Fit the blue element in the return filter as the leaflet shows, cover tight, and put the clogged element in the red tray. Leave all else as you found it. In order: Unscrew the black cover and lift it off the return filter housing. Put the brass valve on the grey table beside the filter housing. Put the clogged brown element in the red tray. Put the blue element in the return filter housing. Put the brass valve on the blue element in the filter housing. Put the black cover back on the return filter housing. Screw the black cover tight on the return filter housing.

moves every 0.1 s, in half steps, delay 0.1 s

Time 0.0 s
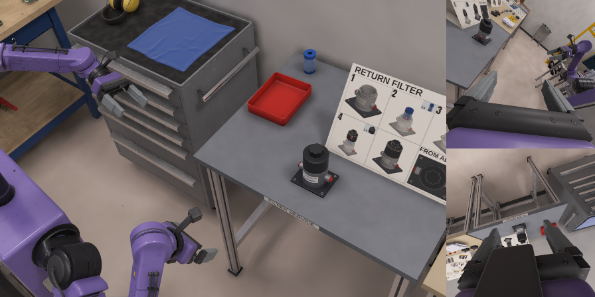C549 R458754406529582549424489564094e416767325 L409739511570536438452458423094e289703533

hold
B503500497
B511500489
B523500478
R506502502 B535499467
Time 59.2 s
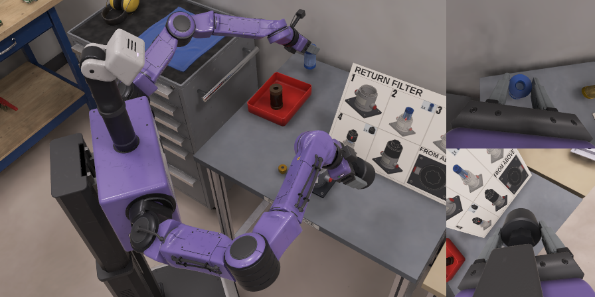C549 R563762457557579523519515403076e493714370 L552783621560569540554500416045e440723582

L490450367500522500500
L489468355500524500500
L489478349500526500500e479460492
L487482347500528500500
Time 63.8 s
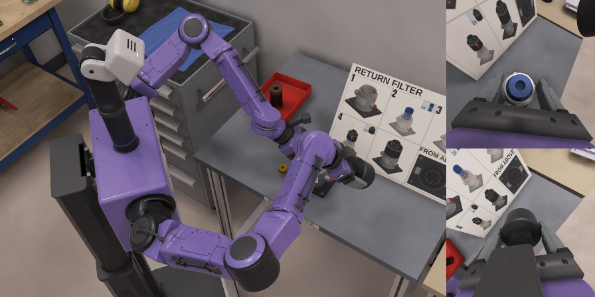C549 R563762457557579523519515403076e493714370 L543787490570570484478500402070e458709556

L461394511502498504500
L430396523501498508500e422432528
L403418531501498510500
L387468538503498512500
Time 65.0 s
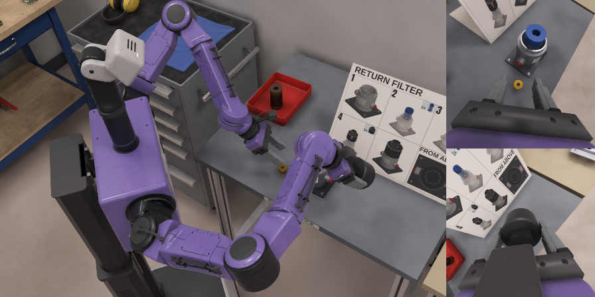C549 R563762457557579523519515403076e493714370 L515794500563577488481500402052e445703567

L496528500
hold
hold
hold
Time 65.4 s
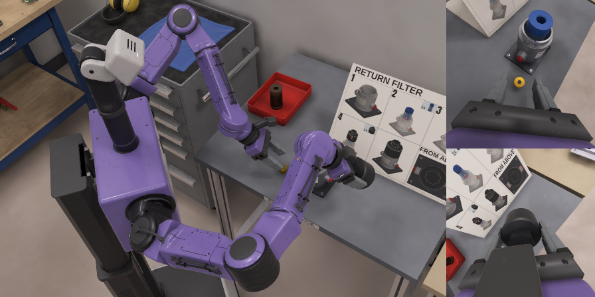C549 R562762457557579523519515403076e493714370 L514799500563577488481500402052e448707567

hold
L506518498
L514536497
L518548495
L518546495
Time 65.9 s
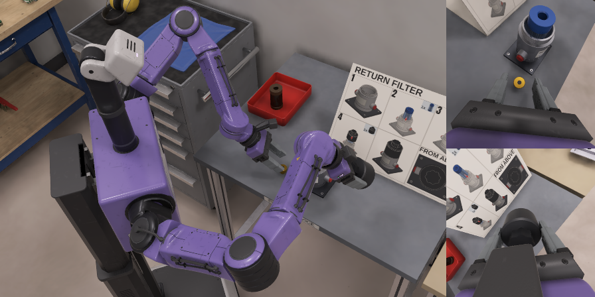C549 R562762457557579523519515403076e493714370 L516802500563577488481500402052e450708566

L512532497
L506518498
hold
hold
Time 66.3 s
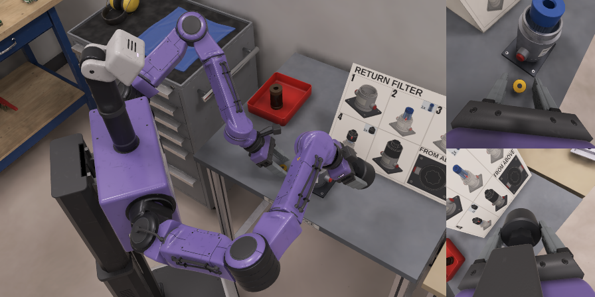C549 R563762457557579523519515403076e493714370 L518807499563577488481500402052e454713565

hold
L500500500500500500460
L500500500500500500460
L498498500500500500460
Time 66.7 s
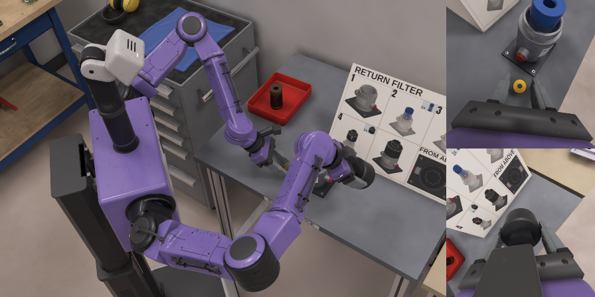C549 R562762457557579523519515403076e493714370 L518807499563577488481500402027e454713565

L498498500500500500490
L498498500500500500490
L500498500500500500490
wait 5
L498474500
L498446500e476460500
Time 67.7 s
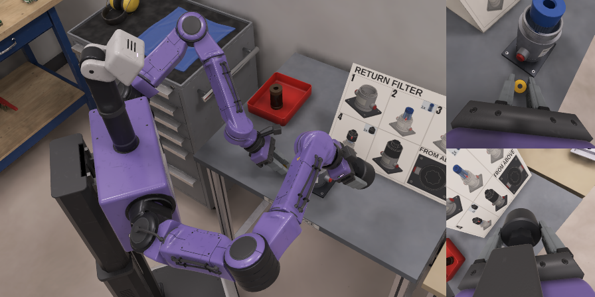C549 R562762457557579523519515403076e493714370 L518807499563577488481500402027e454713565

L500408500e458438499
L502382498e444424498
L508364497
L515356493
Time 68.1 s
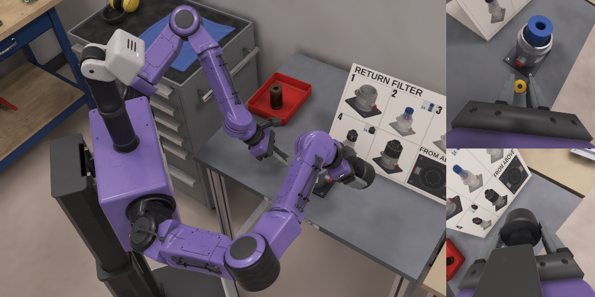C549 R563762457557579523519515403076e493714370 L518794499563577488481500402027e446702565

L531354488500502500500
L549362482
L576392472500504500500
L599432463
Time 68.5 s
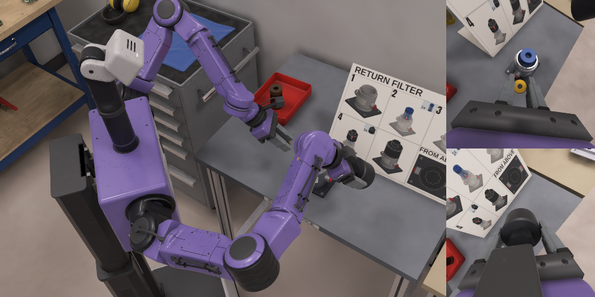C549 R562762457557579523519515403076e493714370 L522775498563577488481500402027e440696564

L605488460498504500500
L599536463498504498500
L574560473
L547564483
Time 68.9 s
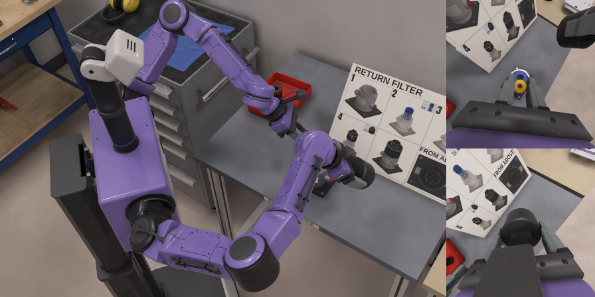C549 R562762457557579523519515403076e493714370 L537769492562577487479500402027e448697557

L521546494
L506526498
hold
hold
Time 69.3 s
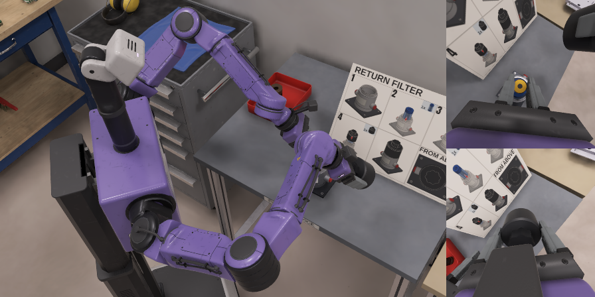C549 R563762457557579523519515403076e493714370 L543777490563577486478500402027e454701554

hold
hold
L498508500
L498516500502500502500
